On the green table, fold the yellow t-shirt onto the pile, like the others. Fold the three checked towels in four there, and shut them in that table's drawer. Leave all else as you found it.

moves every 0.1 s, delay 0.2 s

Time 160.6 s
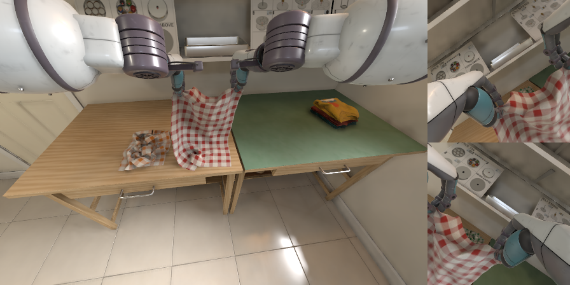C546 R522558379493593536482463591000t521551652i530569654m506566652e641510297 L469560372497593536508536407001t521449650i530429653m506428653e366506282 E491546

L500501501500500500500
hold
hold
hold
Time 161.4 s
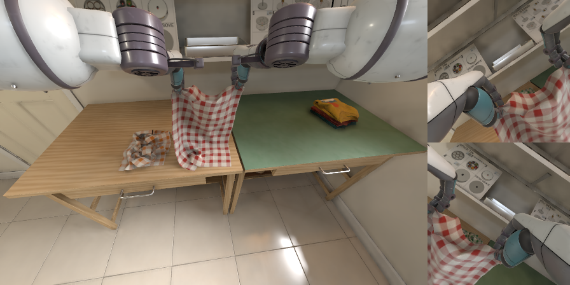C546 R523556379493593537482463591000t521551652i530569654m506566652e641510297 L469558371497593537509537407001t521449650i530429653m506428653e366505282 E491546

hold
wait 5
R501493498502500501500 L500494498502500500500
R503486497503500501500 L500489496503500500500
R504482495503500501500 L500485494503500500500e499492495
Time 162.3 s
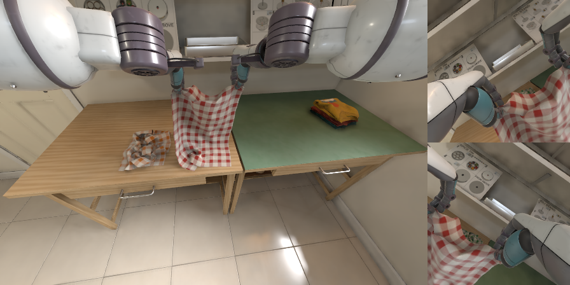C546 R522556379493593537482462591000t521551652i530569654m506566652e641510297 L469558371497593537509537408001t521449650i530429653m506428653e366505282 E491546

R503480494503500501500 L500483493504500501500e499489494
R503479494504501501500 L500481493504499501500
R504477494504501501500 L500481493504499500500
R505475493504501501500e505497492 L501479492505499500500
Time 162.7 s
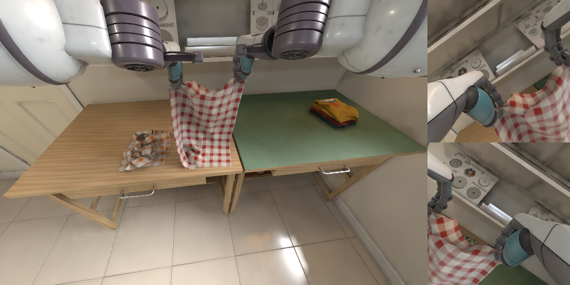C546 R524548377491591542482458589000t521551652i530569654m506566652e643508294 L469551369496591542509542410000t521449650i530429653m506428653e366502280 E491546

R505474492505501500500e506498492 L501477491505499501500
R505473491505501500500 L501476490505499501500
R505473491504501501500 L501476489504499501500e500489494
R504475491504501501500 L500476490504499501500e501486493
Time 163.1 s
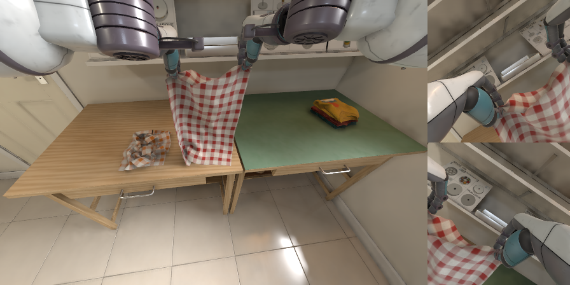C546 R526536374491587548484451586000t521551652i530569654m506566652e646507290 L469541366495587548510549413000t521449650i530429653m506428653e365499278 E491546

R504477491504501501500 L501477490504499501500e501487494
R504480491504501500500 L501481491503498501500
R504481492503501500500 L501482492503498500500e500499500
R503484493502502500500 L501484492503499500500e499508503
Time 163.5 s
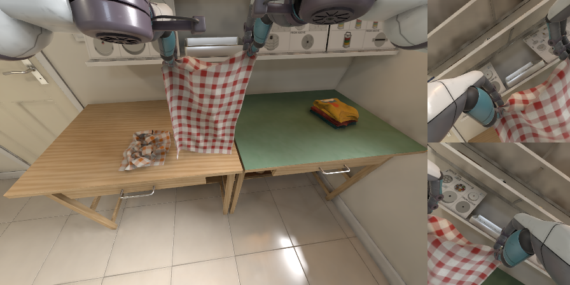C546 R528526370491584553486446583000t521551652i530569654m506566652e648505287 L469531361493584554511554417000t521449650i530429653m506427653e365494275 E491546

R503486494502502500500 L500486493502499501500
R501491496 L499492497501499501500
L501497499
hold
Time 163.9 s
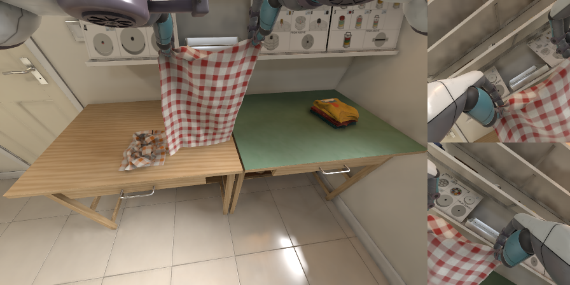C546 R529519367492582557488443581000t521551652i530569654m506566652e649502284 L469524358492582557512557419000t521449650i530429653m506427653e365495275 E491546

hold
hold
hold
hold
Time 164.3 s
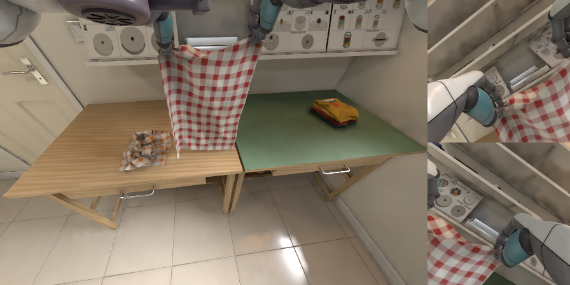C546 R529519367492582557488443581000t521551652i530569654m506566652e648502284 L470524358491582557512557419000t521449650i530429653m506427653e365494275 E491546

hold
hold
hold
hold
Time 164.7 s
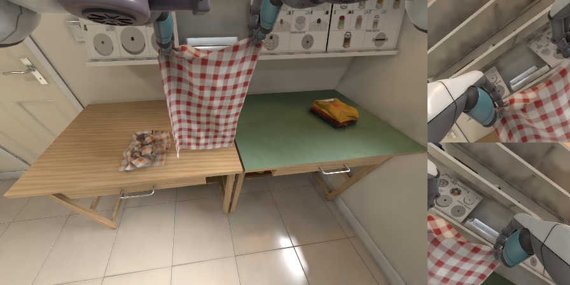C546 R529519367492582557488443581000t521551652i530569654m506566652e648502284 L470524358491582557512557419000t521449650i530429653m506427653e365494275 E491546

hold
hold
hold
hold
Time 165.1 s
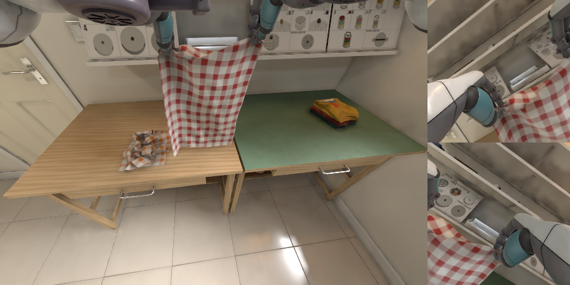C546 R529519367492582557488443581000t521551652i530569654m506566652e648502284 L470524358491582557512557419000t521449650i530429653m506427653e365494275 E491546

hold
hold
hold
hold
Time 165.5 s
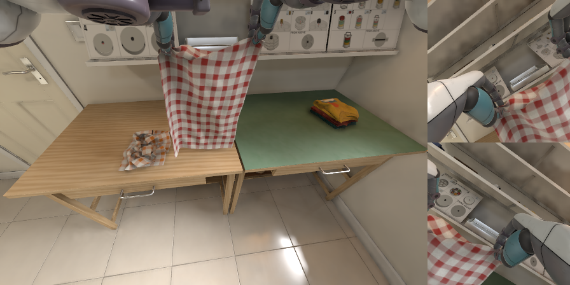C546 R529519367492582557488443581000t521551652i530569654m506566652e648502284 L470524358491582557512557419000t521449650i530429653m506427653e365494275 E491546

hold
hold
hold
hold
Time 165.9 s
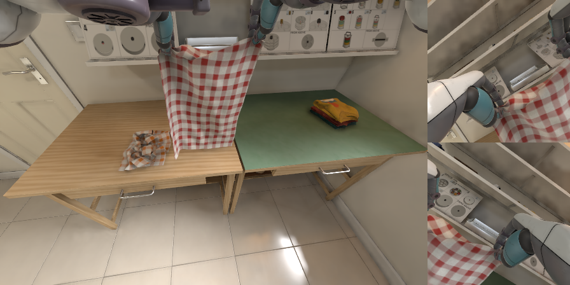C546 R529519367492582557488443581000t521551652i530569654m506566652e648502284 L470524358491582557512557419000t521449650i530429653m506427653e365494275 E491546

hold
hold
hold
hold
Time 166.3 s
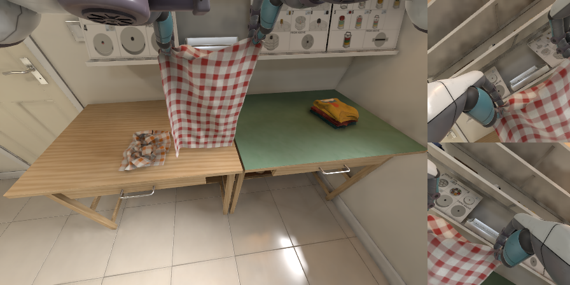C546 R529519367492582557488443581000t521551652i530569654m506566652e648502284 L470524358491582557512557419000t521449650i530429653m506427653e365494275 E491546

hold
hold
hold
hold
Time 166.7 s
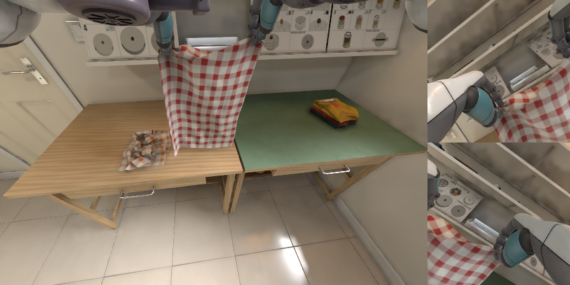C546 R529519367492582557488443581000t521551652i530569654m506566652e648502284 L470524358491582557512557419000t521449650i530429653m506427653e365494275 E491546

hold
hold
hold
hold
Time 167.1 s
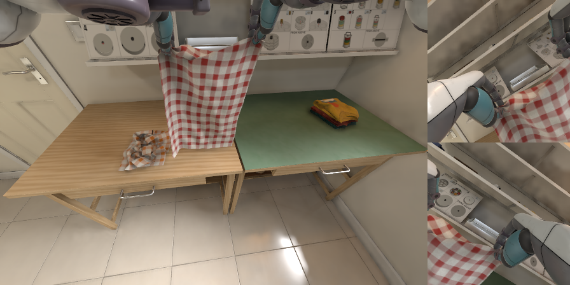C546 R529519367492582557488443581000t521551652i530569654m506566652e648502284 L470524358491582557512557419000t521449650i530429653m506427653e365494275 E491546

hold
hold
hold
hold
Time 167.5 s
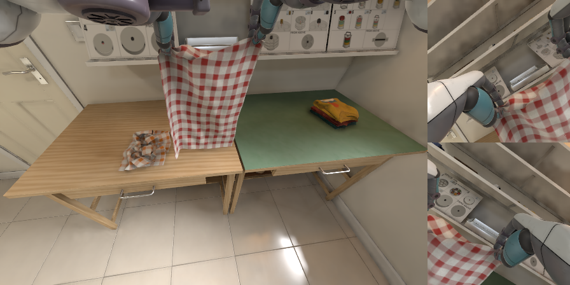C546 R529519367492582557488443581000t521551652i530569654m506566652e648502284 L470524358491582557512557419000t521449650i530429653m506427653e365494275 E491546

hold
hold
hold
hold
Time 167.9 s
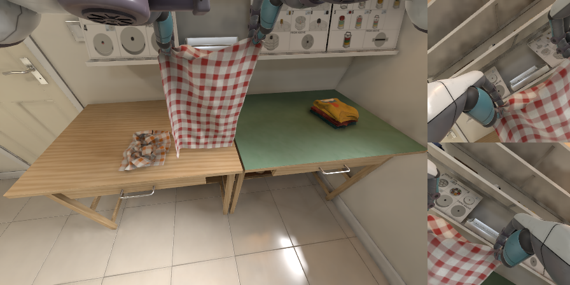C546 R529519367492582557488443581000t521551652i530569654m506566652e648502284 L470524358491582557512557419000t521449650i530429653m506427653e365494275 E491546

hold
hold
hold
hold
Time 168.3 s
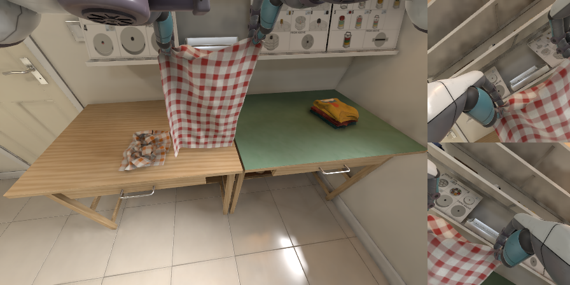C546 R529519367492582557488443581000t521551652i530569654m506566652e648502284 L470524358491582557512557419000t521449650i530429653m506427653e365494275 E491546

hold
hold
R499499498501499501500 L497498498500504500500
R497497497 L493496496500508500500
R495495495500498500500 L490495494500511499500
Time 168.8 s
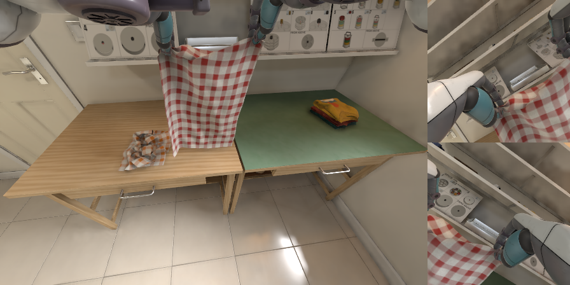C546 R529519367492582557488443581000t521551652i530569654m506566652e648502284 L470524358491582557512557419000t521449650i530429653m506427653e365494275 E491546

R494494494 L489495493500513499500
R495495494500498500500 L488495493500514499500
R496495494500497500500 L489495494501514499500e475515468
R497496495 L491495495501513499500
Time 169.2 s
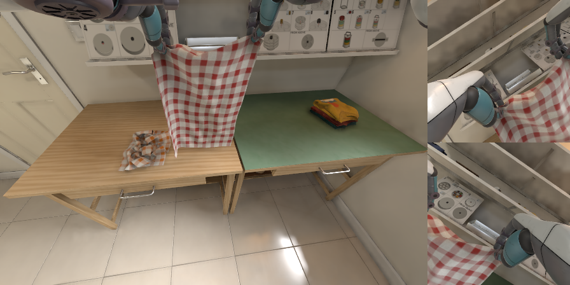C546 R527517365490582557487442581000t521551652i530569654m506566652e649501284 L467523356500582557500557418000t521449650i530429653m506427653e356499267 E491546

R497497496500499500500 L493495495500511500500
R498498498500499500500
L498499500500502499500
hold
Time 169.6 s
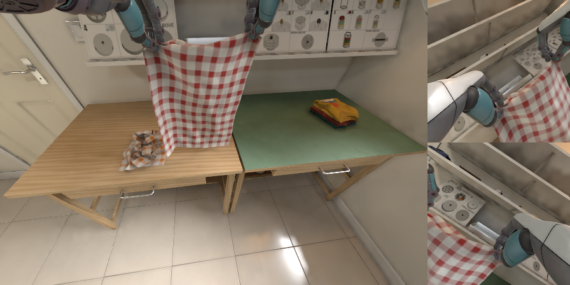C546 R526515363488582557484442580000t521551652i530569654m506566652e648501283 L463521354510582557485557420000t521449650i530429653m506427653e348505255 E491546

hold
hold
hold
hold
